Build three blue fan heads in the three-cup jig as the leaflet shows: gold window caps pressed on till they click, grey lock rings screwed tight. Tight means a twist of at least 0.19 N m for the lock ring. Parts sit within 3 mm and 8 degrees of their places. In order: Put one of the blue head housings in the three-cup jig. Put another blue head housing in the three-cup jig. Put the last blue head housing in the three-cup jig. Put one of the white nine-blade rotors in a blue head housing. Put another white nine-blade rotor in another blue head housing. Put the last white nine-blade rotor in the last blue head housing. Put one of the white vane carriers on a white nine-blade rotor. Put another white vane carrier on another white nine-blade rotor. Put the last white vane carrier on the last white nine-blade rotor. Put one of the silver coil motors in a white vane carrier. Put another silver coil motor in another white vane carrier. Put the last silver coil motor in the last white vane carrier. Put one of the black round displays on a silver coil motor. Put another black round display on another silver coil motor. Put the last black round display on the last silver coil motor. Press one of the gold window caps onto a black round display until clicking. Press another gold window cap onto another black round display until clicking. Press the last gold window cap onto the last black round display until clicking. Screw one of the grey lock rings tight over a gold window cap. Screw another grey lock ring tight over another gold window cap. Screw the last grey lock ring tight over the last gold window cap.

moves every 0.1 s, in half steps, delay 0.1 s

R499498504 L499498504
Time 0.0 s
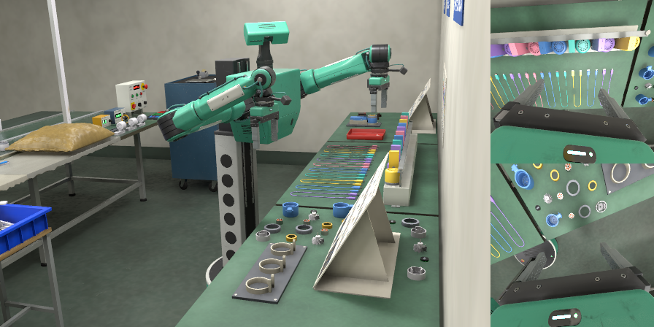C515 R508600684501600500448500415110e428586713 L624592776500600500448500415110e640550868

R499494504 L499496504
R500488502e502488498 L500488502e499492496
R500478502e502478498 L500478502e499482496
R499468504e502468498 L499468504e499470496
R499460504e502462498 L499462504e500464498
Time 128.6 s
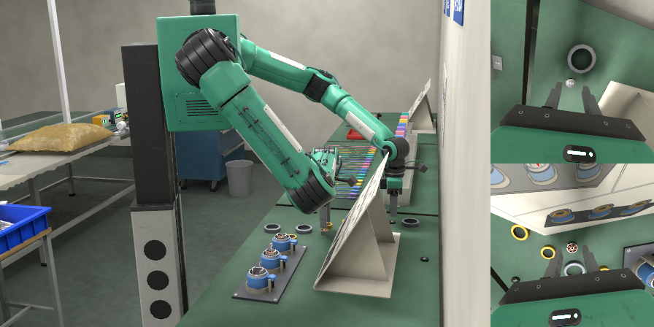C515 R553660649500600500464500407040e529600559 L611660668500600499478499402040e556559728

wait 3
R496506498
R496512500
R496518500
R496520500
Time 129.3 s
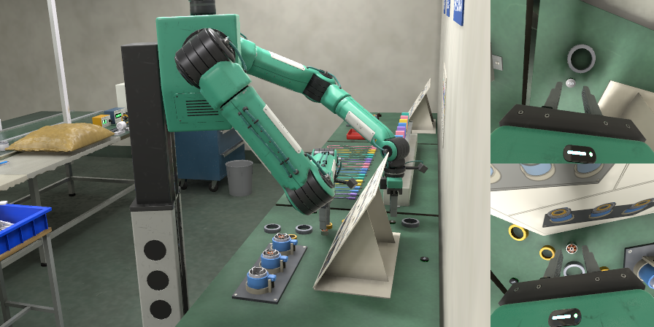C515 R553662649500600500464500407040e528601560 L611660668500600499478499402040e556559728

R496518500
R498510500
R500504498
hold
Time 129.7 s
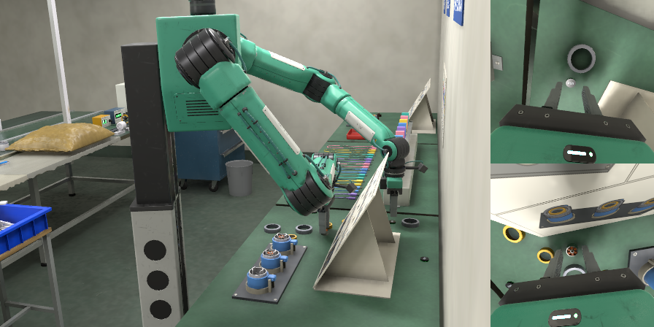C515 R552666649500600500464500407040e527602560 L611660668500600499478499402040e556559728

hold
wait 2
R498498500500500500461
hold
hold
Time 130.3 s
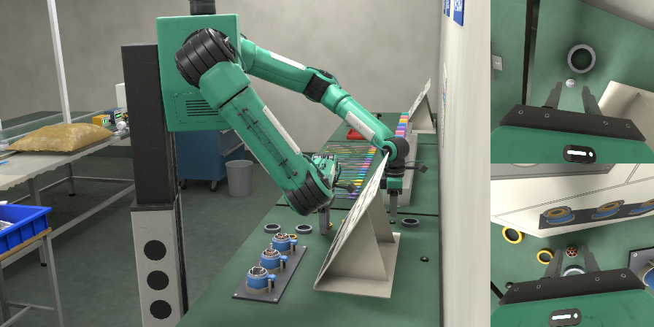C515 R552666649500600500464500407026e527602561 L611660668500600499478499402040e556559728

hold
R496490494
R493472488
R484460469
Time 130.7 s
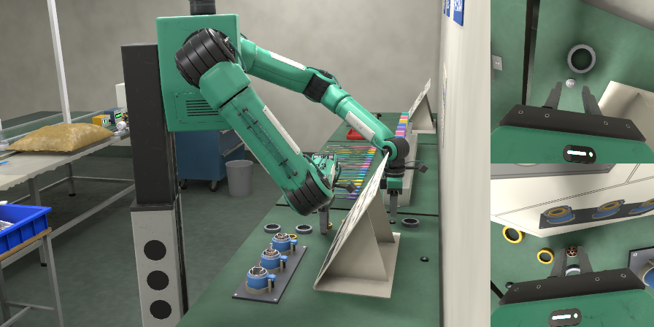C515 R552664648500600500464500407023e527601559 L611660668500600499478499402040e556559728

R469454440e498490436
R455460414500498500500e489488410
R449464405e479488403
R447472403e471488403
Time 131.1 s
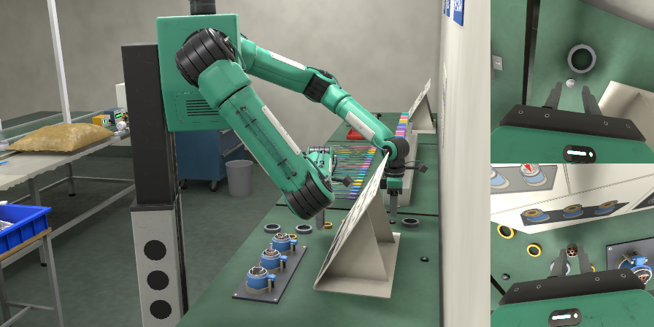C515 R547657638501600500465500406023e526600548 L611660668500600499478499402040e556559728

R446474401e467484402
R447478405e465480406
R449480409498498500500
R449482411
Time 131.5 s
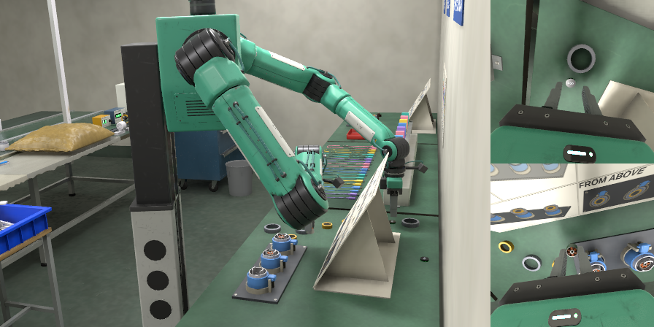C515 R536651618501600500465500406023e519597527 L611660667500600499478499402040e556560728

R447484409
R447486405
R445488403e447446407
R445488407500498502500e447438411
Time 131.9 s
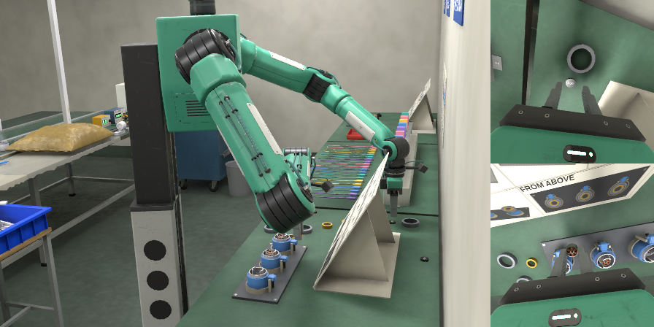C515 R525648599501600500466500406023e509590508 L611660667500600499478499402040e556560728

R445490413e445438419
R445494415e442436423
R445496413e438426425
R445500413e438420431
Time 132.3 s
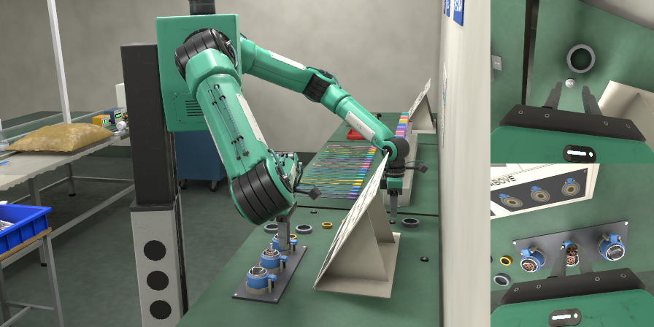C515 R513646577500600500467500406023e493573486 L611660667500600499478499402040e556559728

R447504419
R456506434500498500500
R467506454
R480504473
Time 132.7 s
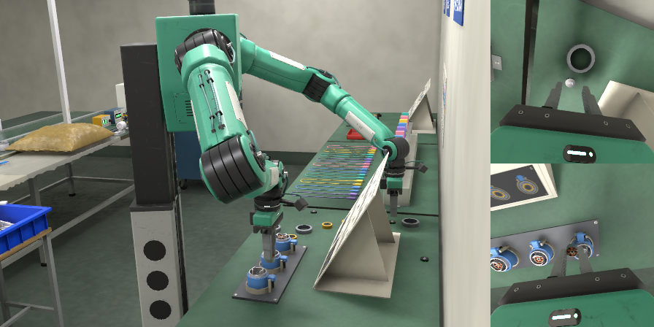C515 R503647562500600500468500405023e483559477 L611660667500600499478499402040e556559728

R491502488
hold
hold
hold
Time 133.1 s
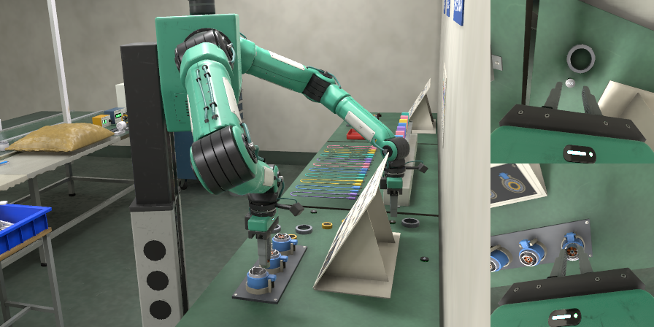C515 R502647559500600500468500405023e482558476 L611660667500600499478499402040e556559728

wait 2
R498498504
hold
R498498504
hold
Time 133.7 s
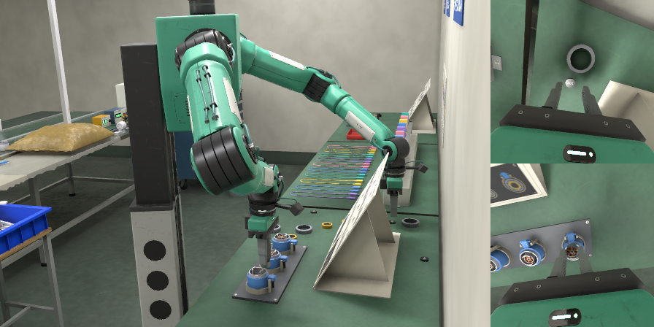C515 R502647559500600500468500405023e482558476 L611660667500600499478499402040e556559728

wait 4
R488500505 L496508504502500500500
R480500507500502500500 L494520506
R476500509 L492530506500502500500
R478500509 L494532504
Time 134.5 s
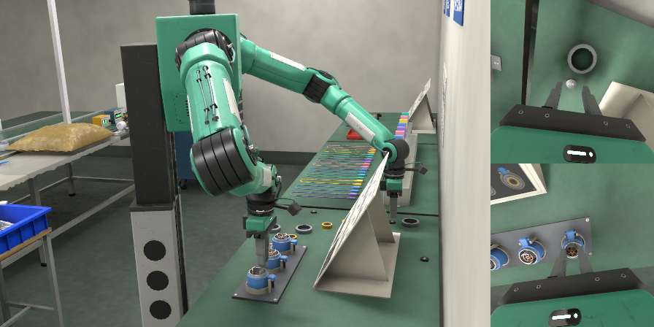C515 R499648560500600500467500406023e481559476 L610663668500600500478500402040e556561727

R484504507 L496528502
R490506505 L498520502
R494512502 L498510502
R496516502
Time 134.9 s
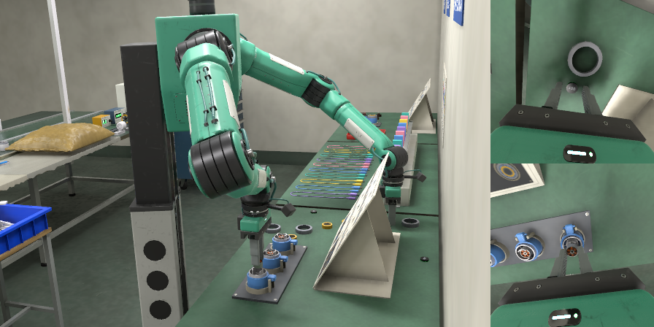C515 R497649561500600500467500406023e481560477 L610669668500600500478500403040e555564725

R498520502
R500522502
R500522502
R498518500
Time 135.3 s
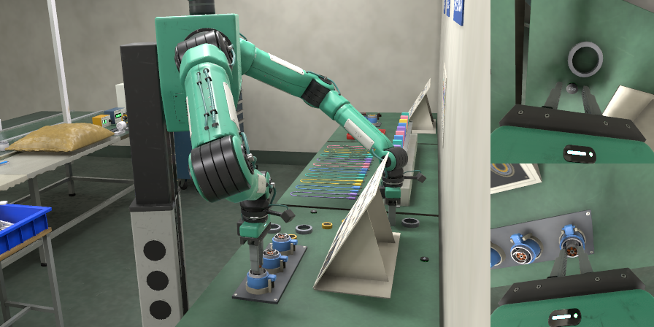C515 R497653561500600500467500406023e481562478 L610669668500600500478500403040e555564725

hold
R498502502
hold
hold
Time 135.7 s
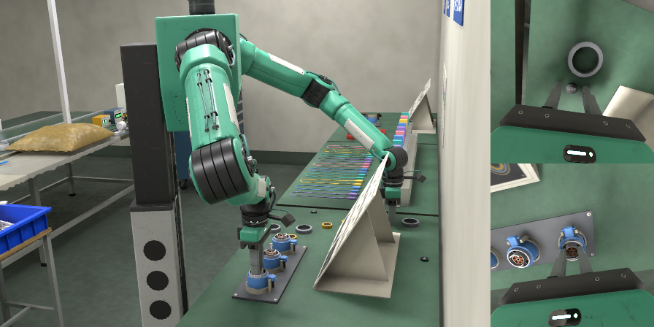C515 R497655561500600500467500406023e481563478 L610669668500600500478500403040e555564725

hold
R498502500500500500511 L498502502500500500460
hold
R498502500 L498502500
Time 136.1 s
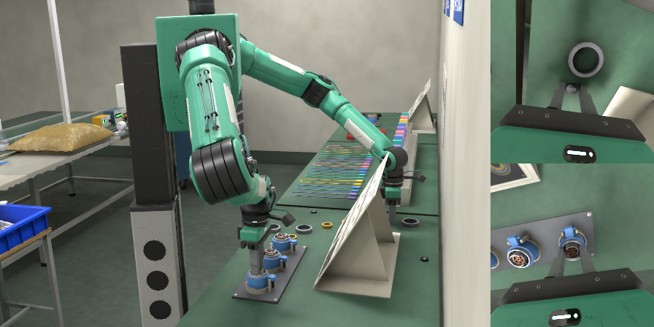C515 R497655561500600500467500406033e481563478 L610669668500600501478501403023e555564725

hold
R498492500 L494492502
R500476498 L490474503
R515466489500502500500 L472452510
R541468476502506504500 L443440521498502498500
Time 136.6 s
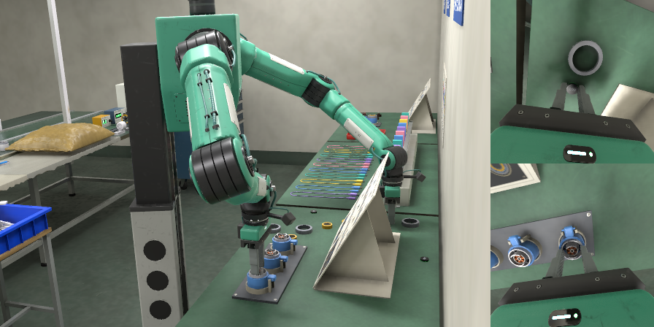C515 R497652561500600500467500406034e481561477 L609665668500600500478501403022e555561729

R564482460502508506507 L418442531
R579498450502510508500e521458487 L402450531500502498500
R587512445502512508500 L397458518500504498500
R593518441504512508500 L394464500500506500500
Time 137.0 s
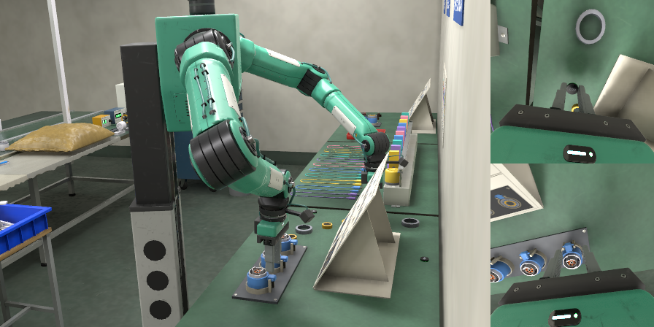C515 R511650552495600502461500408041e484552474 L592654674503600500476501403022e549554746

R593520441504510508500 L397470476500506502500
R593520443504510508500 L401476451500506502500
R593520447504512508500 L410486433
R595520449504514508500 L417492420500502502500
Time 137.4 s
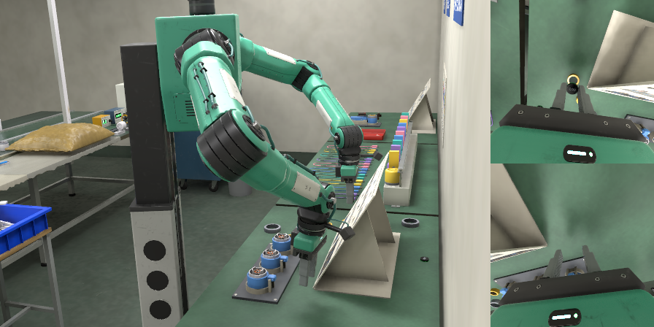C515 R529653541490599505455500411041e487551474 L574649669503600500473500404022e547553749

R598522455502514508500 L423496416500502502500
R602522464502516508500 L427496412
R605520474502518506500e558534531 L427498412500502502500
R605520484502520504500e562532535 L429498412
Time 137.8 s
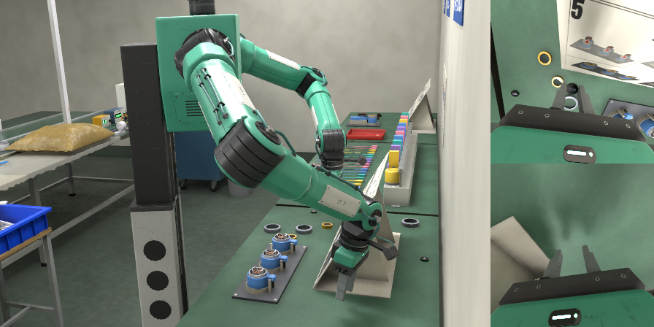C515 R552659531484598510444500417041e498558480 L556648649502600500471500404022e553562734

R604514500502526502500 L429498412500502500500
R599506525498532498500 L429498412
R589494551494534494500 L431498412498502500500
R578484574489534491500 L431498414
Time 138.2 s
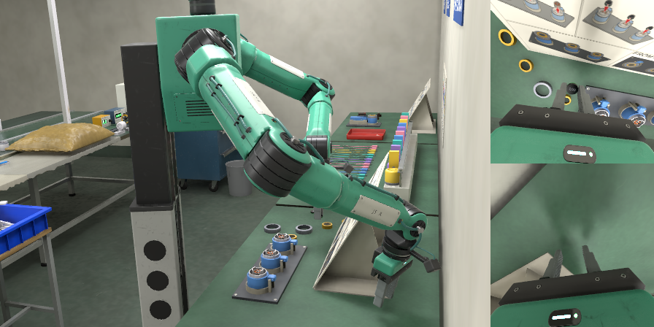C515 R574661532486598514428500430041e510565488 L542648629501600500470501405022e555570716

R565480585487526491500 L429498414500502502500
R553480583489516491500 L429498412
R547484582489502491500 L431498412
R543488586487490491500e559516555 L431500410
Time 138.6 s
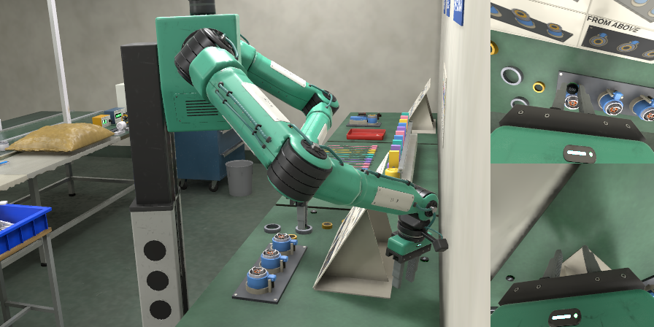C515 R586658547493599510418500442041e518569495 L530648613500600500469500405022e555575700

R545492594487480489500e566514564 L433504416498502500500
R548494600487474489500e566516574 L440506425
R550496601489470489500e565516581 L451508439
R552496599489468489500e561512583 L464510456
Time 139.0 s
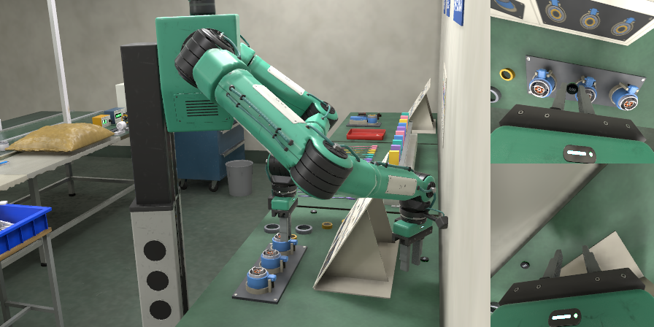C515 R598657568500600499428500431041e533573512 L515649593500600500468500405022e548582677

R553490591491466488500e554504577 L479508475500500500500
R547486582493464488500e548498569 L491502490
R544480568495464490500
R537480554496466492500
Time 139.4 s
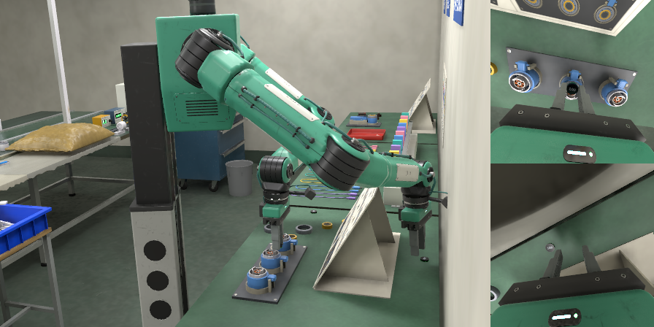C515 R607655584507600495444500417041e541573524 L511651588500600500468500405022e546583673

R530480542498472494500
R522484529498480496500
R513490517500488498500
hold
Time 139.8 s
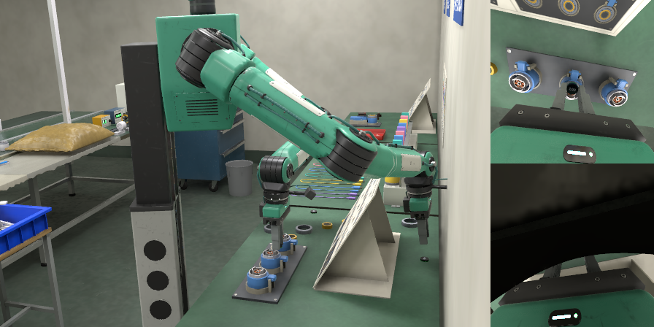C515 R614652593513599495462500407041e547571531 L511651588500600500468500405022e546583673

hold
hold
hold
hold
L498500506
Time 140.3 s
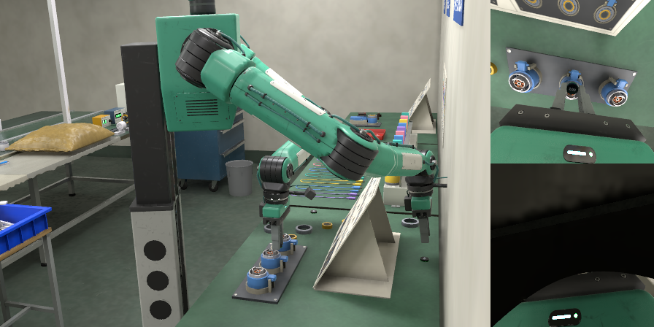C515 R615652594513599495464500407041e547571532 L511651588500600500468500405022e546583673

hold
L498498506
hold
hold
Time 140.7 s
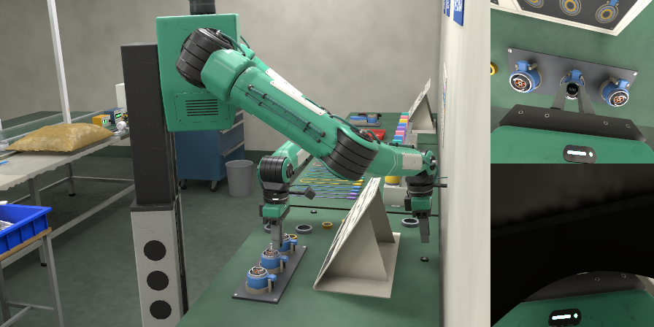C515 R615652594513599495464500407041e547571532 L511651589500600500468500405022e547583673

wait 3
Re512486503
Re522466501
Re530452502
Re530448504
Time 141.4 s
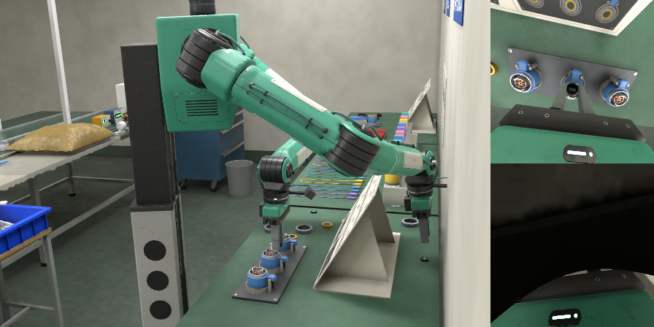C515 R615652594513599495464500407041e551565531 L511651589500600500468500405022e547583673

Re531446508
Re531446514
R496498502e529448516
Re527448519
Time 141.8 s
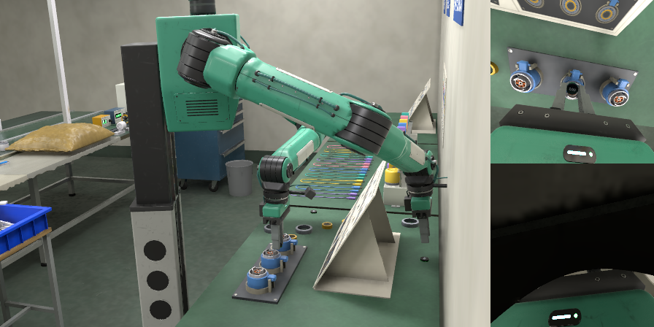C515 R615652594513599495464500407041e555557532 L511651589500600500468500405022e547583673

R498498500
hold
hold
hold
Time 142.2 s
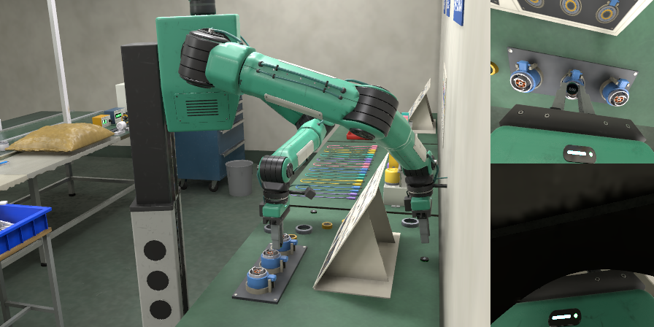C515 R615652594513599495464500407041e559550534 L511651589500600500468500405022e547583673

hold
hold
hold
R498516502498498500500e503508516 L488500503
R498536502e501522524 L478500503
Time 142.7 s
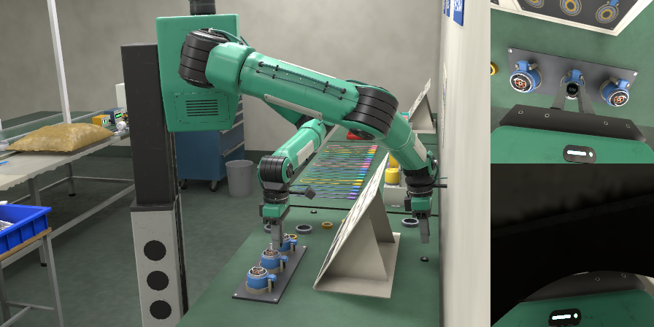C515 R615652594513599495464500407041e559550534 L511651589500600500468500405022e547583673

R496556502e498536528 L476500503500502500500
R496564502e494542530 L480502503
R498554502 L484504503
R498538500 L488506503
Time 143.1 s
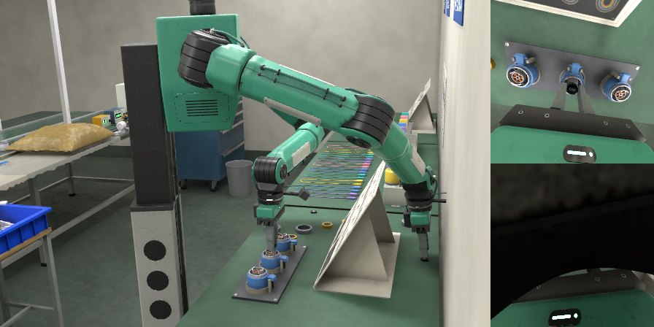C515 R615664594513599495465499406041e558556539 L507651589500600500467500405022e546584673

R496518502 L494510502
L498514502
R498502500 L498494502
R498500502
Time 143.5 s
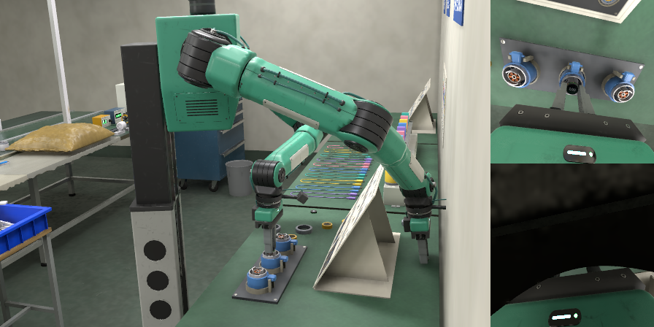C515 R615667594513599495465500406041e557559541 L506654590500600500467500405022e545585672

hold
L498500502
hold
L498500502
L498504502
L498508502
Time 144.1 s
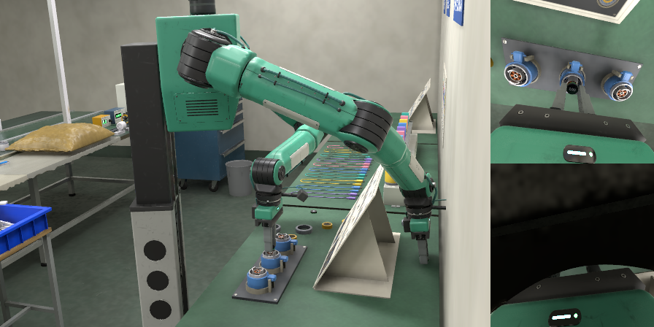C515 R615667594513599495465500406041e557559541 L506652589500600500467500405022e545585672

L498512502
L500512500
L500510500
L498506502
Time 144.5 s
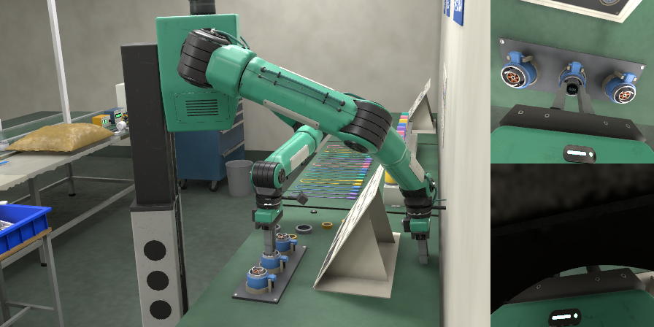C515 R615667594513599495465500406041e557559541 L506655589500600500467500405022e544585672

L496504502
R498498502
hold
hold
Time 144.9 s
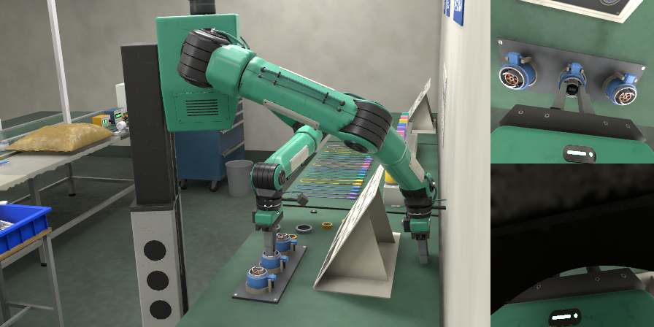C515 R615667594513599495465500406040e557559541 L506655589500600500467500405022e544585672

hold
R498498502500500500460 L498502502498500500512
hold
hold
hold
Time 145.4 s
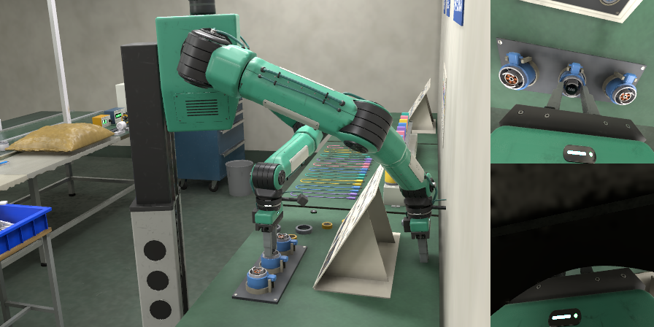C515 R615667594513599495465500406023e557559541 L506655589500600500467500406035e544585672

R496492498 L498496502
R492478496500502500500 L498480504
R481464485502506502500 L503466514
R462460464502516506500 L512462537500500500500
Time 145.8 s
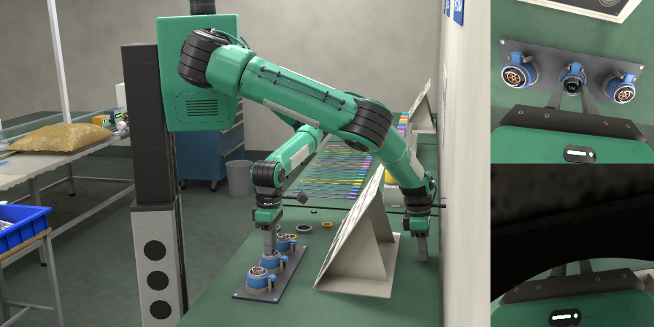C515 R613664593512599495463500407023e557557537 L507652590500600499467500405034e546584673

R448468437502526508500 L522470565500500500505e526484565
R447478419505532510500 L531484586e527484589
R449484409505534510500e465480418 L537494598e526480601
R451488405505534510500e460482420 L538500602e522474603
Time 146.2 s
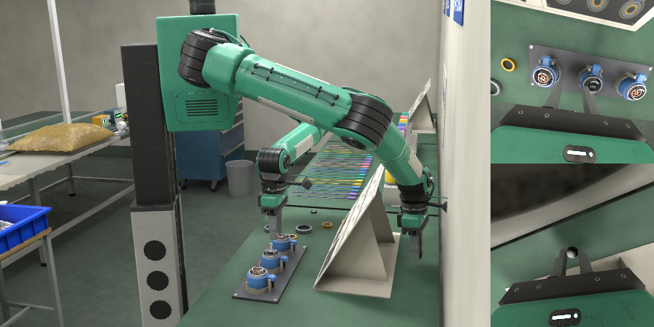C515 R604659580507600496447500415023e553553525 L512648604500600499467499405039e550582684

R452488400504532508500e454484420 L538502600e516472603
R456490400506530508500e448486423 L535506596502502500500e510472602
R459494404506524508500e448488433 L533506594
R465498416504516506500e455490446 L533508592
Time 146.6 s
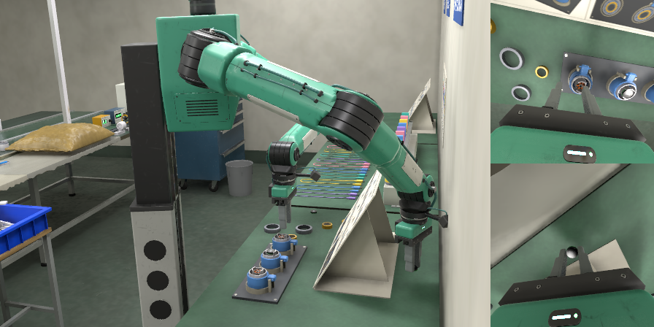C515 R595657559501600500429500429023e543549507 L520649624500600500467500406039e553576706

R470502426504506506500e460492456 L535510594
R468506430504494504500e464492462 L535514598
R462510428502482504500e462494464 L538514600
R454514426502472504500e458498464 L538516600
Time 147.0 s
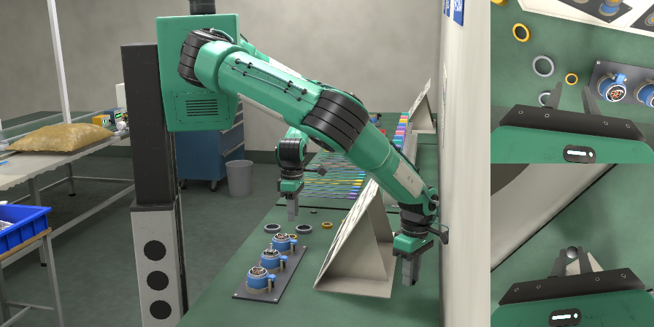C515 R587659541497600503430500428023e532546494 L529652647500600500466500406039e551567732

R446514433502466504500e458496466 L538516600500502500500
R435510443502464502500e456490464 L538516600
R420500462500466500500e452486463 L538516600
R405490483498472496500e448478461 L538516600
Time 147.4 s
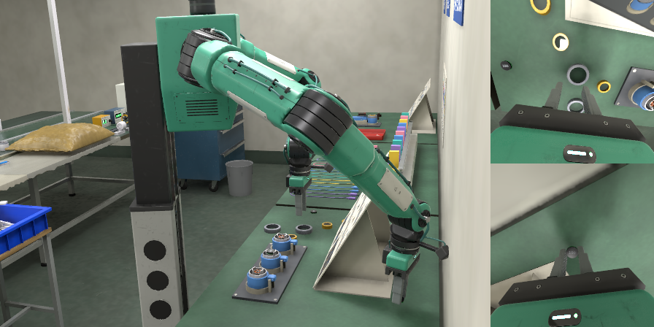C515 R574661529494600503450500413023e522544486 L537655667500600500465500406039e544559750

R394482500498478494500 L538516602
R390478512498486494500 L538516600
R393478522498492494500 L537514596
R396478532496494492500 L533514586
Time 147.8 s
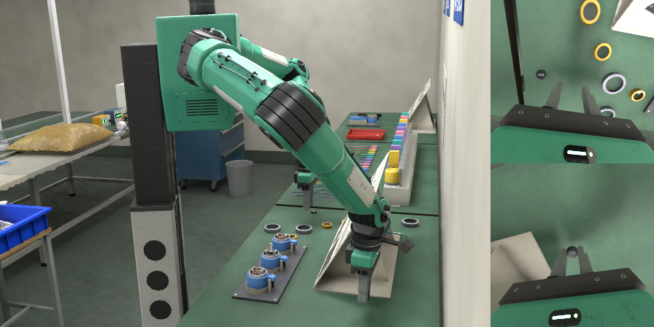C515 R555658529498600501460500408023e512540480 L544658686500600500465500406039e537552761

R398478540498496492500 L528512573
R402478547498496492500e469502490 L519508553
R405480553498496494500e480506493 L512504535500502500500
R407480557498498494500e488514499 L505502516
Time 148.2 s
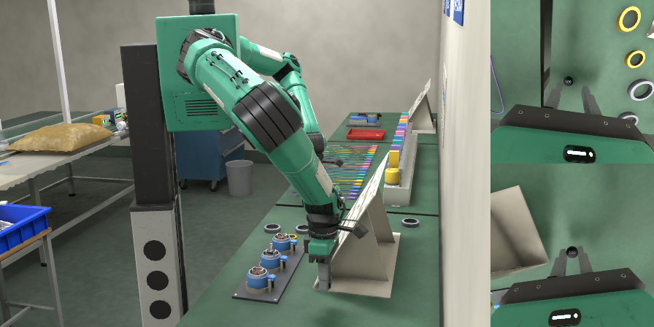C515 R535654538504600498463500407023e502540475 L549660699500600500465500406039e531547769

R407480559498498494500e492522502
R409482561498496492500e500532508
R411486559498496492500e505540512
R417490555498498494500e509546516
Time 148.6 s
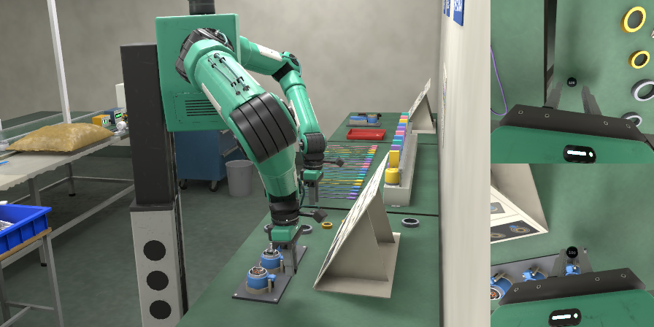C515 R516650550509599496466500406023e500544476 L549661701500600500465500406039e530546769

R431494548500498494500e511546519
R450500535500498496500
R467502522
R483500511
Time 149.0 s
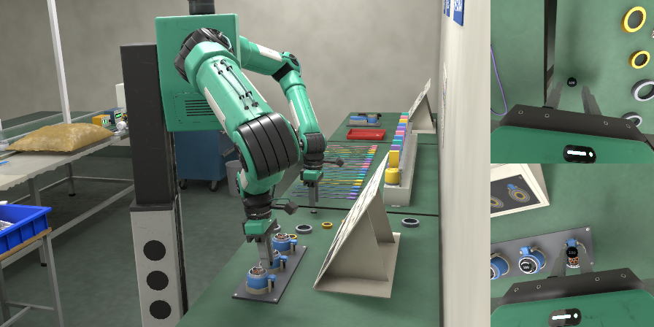C515 R502650560513599496467500406023e502554480 L550661701500600500465500406039e530546769

R494500502
hold
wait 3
R498500498
hold
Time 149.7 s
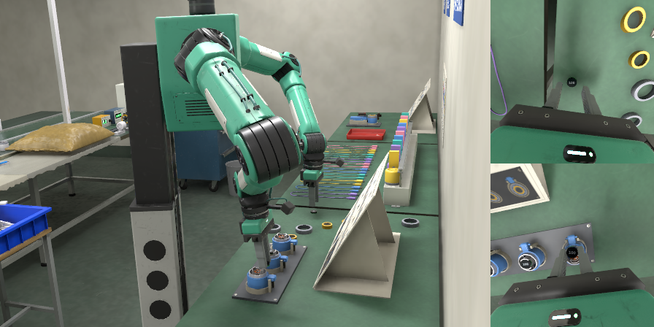C515 R502650560513599496467500406023e501555480 L550661701500600500465500406039e530546769

hold
hold
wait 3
R488498505500500498500 L498508500
R480500507 L496518500500498500500
